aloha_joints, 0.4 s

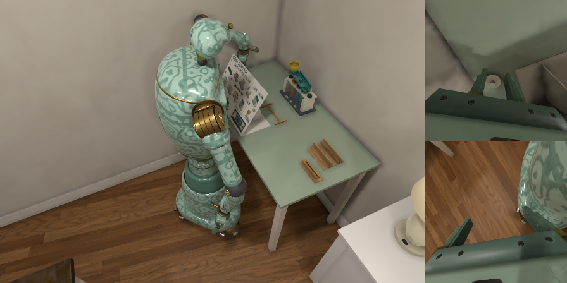R joints 25 26 -124 52 -120 30 -117, 22 -298 480, -41 -5 -91, 20 97 -15, 110. L joints 88 91 -114 90 108 -68 -1, 325 587 856, 1 1 -100, -34 -94 -1, 37. Torso joints 352. Base. Camera 70 -940 1956, -1 64 -77, 99 -9 -8
[1.534, 1.585, -1.983, 1.576, 1.886, -1.181, -0.024, 0.33, 0.432, 0.450, -2.165, 0.907, -2.102, 0.527, -2.040, 1.00, 0.352, 0.000, 0.000, 0.000]

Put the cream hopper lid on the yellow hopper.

[1.424, 1.661, -2.063, 1.562, 1.855, -0.956, -0.207, 0.33, 0.432, 0.450, -2.165, 0.907, -2.101, 0.528, -2.042, 1.00, 0.352, 0.000, 0.000, 0.000]
